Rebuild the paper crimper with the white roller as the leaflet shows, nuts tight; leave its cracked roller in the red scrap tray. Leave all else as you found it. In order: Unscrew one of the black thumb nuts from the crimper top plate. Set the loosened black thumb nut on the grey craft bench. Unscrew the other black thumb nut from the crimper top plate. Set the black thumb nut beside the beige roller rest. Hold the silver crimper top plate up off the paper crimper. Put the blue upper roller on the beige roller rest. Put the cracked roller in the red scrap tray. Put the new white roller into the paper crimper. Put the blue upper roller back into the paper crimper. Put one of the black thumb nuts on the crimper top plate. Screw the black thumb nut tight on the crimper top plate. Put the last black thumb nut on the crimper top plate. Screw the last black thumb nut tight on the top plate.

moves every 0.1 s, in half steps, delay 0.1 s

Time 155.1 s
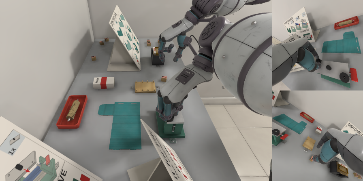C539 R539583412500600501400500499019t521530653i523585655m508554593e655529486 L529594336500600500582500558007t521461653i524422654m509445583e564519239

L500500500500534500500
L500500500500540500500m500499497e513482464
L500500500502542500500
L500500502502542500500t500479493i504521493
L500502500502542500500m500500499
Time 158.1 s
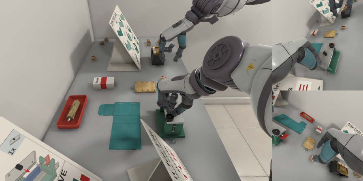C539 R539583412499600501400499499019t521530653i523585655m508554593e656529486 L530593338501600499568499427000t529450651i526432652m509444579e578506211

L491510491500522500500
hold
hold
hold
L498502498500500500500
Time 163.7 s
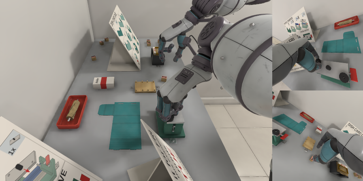C539 R538583412500600501400500499019t521530653i523585655m508554593e655529486 L529594336501600500581499558008t521462653i524423655m508445591e564521239

Lt502478493m500500496
Lt502479493m500500496
Lm500500496
Li503525491m500500496
hold
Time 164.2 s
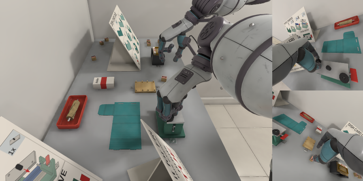C539 R538583412500600501400500499019t521530653i523585655m508554593e655529486 L529594336501600500581499558007t522462653i524424655m508445585e564521240

L502500500500510500500m500500496
L502500500500526500500
L502500500500538500500m500500497e512480466
L502500500500542500500m500499498
L502500500502542500500
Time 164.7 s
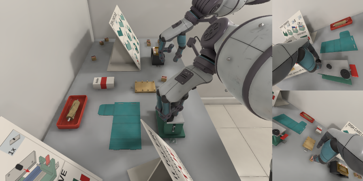C539 R538583412500600501400500499019t521530653i523585655m508554593e655529486 L529594336501600499591500543007t523462653i523423655m509445580e566518234

L502500502502542500500
L502500502502542500500
L502500502502542500500t497480494e517484463
L502500502502542500500
L502500502502542500500
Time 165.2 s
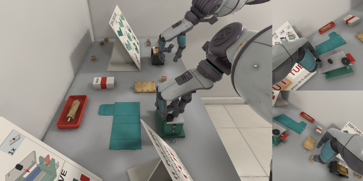C539 R538584412500600501400500499019t521530653i523585655m508554593e655529486 L529594336501600499600499509007t527461652i523423655m509444579e570515225

L502500500502536498500t495481493i505527490
L501500494502524498500
L501500494502516500500
L501500494500514500500
L501500494500514500500
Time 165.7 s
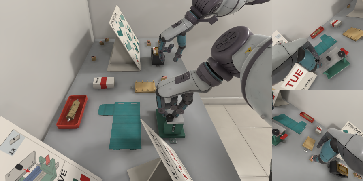C539 R538584412500600501400500499019t521530653i523585655m508554593e655529486 L529594337501600500599499485004t525459652i525426655m509444579e573514220

L501500492500514500500
L501500492500520500500t495483494i503523491e512488480
L499500494500530500500e515486474
L499500494500530498500
L499502492502524498500
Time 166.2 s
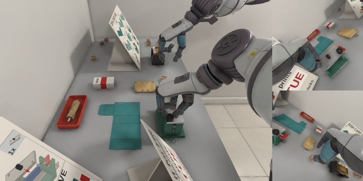C539 R538584412500600501400500499019t521530653i523585655m508554593e656529486 L530594338500600500594499466002t525458652i525428654m509444579e575512217

L496502488500516500500t499484495
L496506486500512500500i501513495
L494506487500512500500i501514494
L494506487500512500500t500487496i502515494
L494508485498520500500
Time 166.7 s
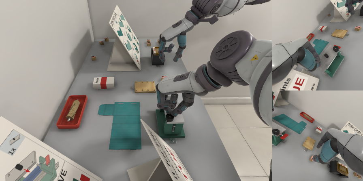C539 R539584412500600501400500499019t521530653i523585655m508554593e655529486 L530593338501600501588500453000t524453651i525434653m509444579e577511214

L494508485498530500500e510484485
L494508487498538498500
L494508489500540498500
L492508489500540500500
L492508489500540500500
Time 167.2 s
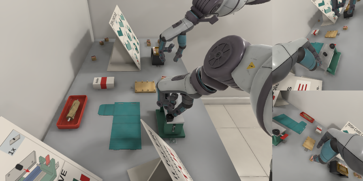C539 R539583412499600501400499499019t521530653i523585655m508554593e655529486 L530593338501600500571499430000t528452651i527436653m509444579e578508211

L492508489498530500500
hold
hold
L490508489
hold
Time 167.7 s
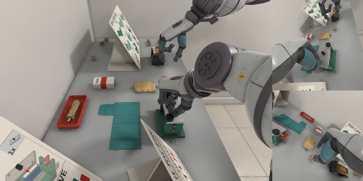C539 R539583412499600501400499499019t521530653i523585655m508554593e655529486 L531593338501600500558500419000t529451651i527436653m509444579e579507211

L498502498500500500500
hold
Lt495486495i501516493
hold
L500500500500500500500
L498500498
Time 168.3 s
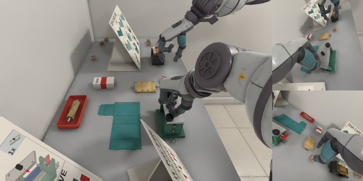C539 R539583412499600501400499499019t521530653i523585655m508554593e655529486 L531593338501600501558500418000t527451651i525437652m509444579e579507211

hold
hold
Lt498487494i503515494
L500500500500500500500i503514494
Lt498488494
hold
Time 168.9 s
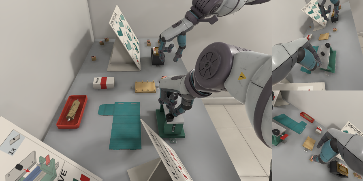C539 R538583412500600501400500499019t521530653i523585655m508554593e655529486 L531593339501600501558500418000t526452650i527437653m509444579e579507211

Li502513494
Lt498489495i502512494
Lt497497497i500503497m500501503
Lt496511501i496486502m500500507
Lt495521502i494473504m500501512
Lt496522503i496474504m500501510
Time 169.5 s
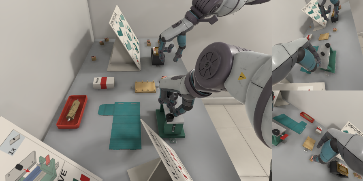C539 R538583412500600501400500499019t521530653i523585655m508554593e655529486 L531593339501600501558500418000t524456650i526431653m509445584e579507211

Lt498513502i497485502m500500507
Lt500503501i499496500
Li499501500m500500501
L498500498t500498500
L493502493498500500500t500498500
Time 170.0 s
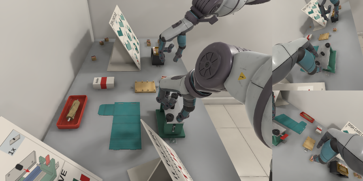C539 R538583412500600501400500499019t521530653i523585655m508554593e655529486 L531593338501600501558500418024t522473652i522411656m509446593e579507211

L488506487496494501500i500501499
L490506489496470501500e506530497
L495504495498442500500t500499501e506558501
L500500498500422500500
L500500500500412502500
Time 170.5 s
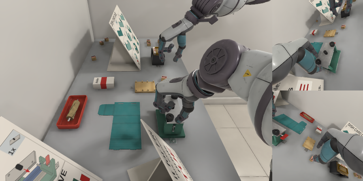C539 R539584412500600501400500499019t521530653i523585655m508554593e655529486 L530594336502600500581498442022t522471653i523412655m509446593e579515211

L500498502498404502500t500499500
L502500502496400503500
L500500502496414503500e459530572
L500502500496448503500
L500504498
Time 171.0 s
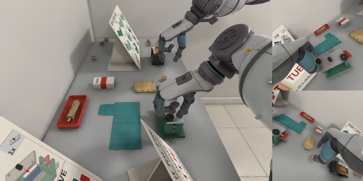C539 R538584412500600501400500499019t521530653i523585655m508554593e655529486 L530594336501600501600499509021t522470653i523412655m509446593e572522224

hold
hold
hold
hold
Lt500498500i500501500
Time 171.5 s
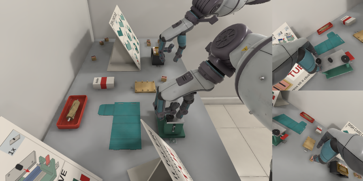C539 R538583412500600501400500499019t521530653i523585655m508554593e655529486 L530594336501600500599499510021t522470653i523412655m509446593e572523225

L500502502t499495500i500503500
hold
Lt499496500i500503500
Lt500496500i500503500
Lt500496500i500503500
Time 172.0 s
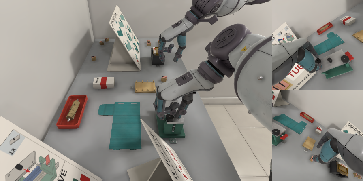C539 R538583412500600501400500499019t521530653i523585655m508554593e655529486 L530595336501600499599499510013t521464653i523416655m509446593e572523225

Lt500496500i500503500
Lt500496500i500503500
Lt500501500i500503501
Li500501500
Lt501492498i502508498m500500499
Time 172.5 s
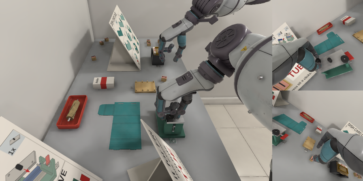C539 R539583412500600501400500499019t521530653i523585655m508554593e655529486 L530595336501600499599499510010t521463653i523419656m509446593e572523225

Lt502482495i503516494m500500496
L500500500t503475492i504522492
Lt502477492m500500496
Li503521493m500500496
L500498500500510500500m500500496
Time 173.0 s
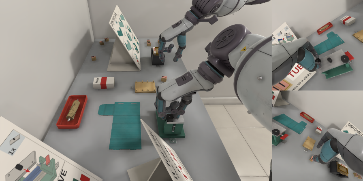C539 R538583412500600501400500499019t521530653i523585655m508554593e655529486 L530595336501600499599499510006t522460653i524421654m509446587e572523225

L498498500500526500500i503522493m500500496
L498498498500538500500m500500496
L500498498502542500500
L499498496502542500500m500500496
L497500496502544500500e521478461
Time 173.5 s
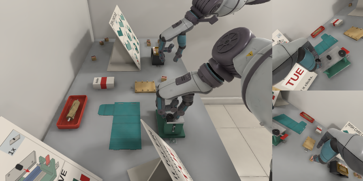C539 R539583412500600501400500499019t521530653i523585655m508554593e656529486 L530595337501600499598499481005t524460653i524422654m509445582e575521218

L497500496502544500500
L497498496502544500500t498478493i503520493m500499498
L497500496502544500500
L497500496502544498500
L497500496502544498500t494478492
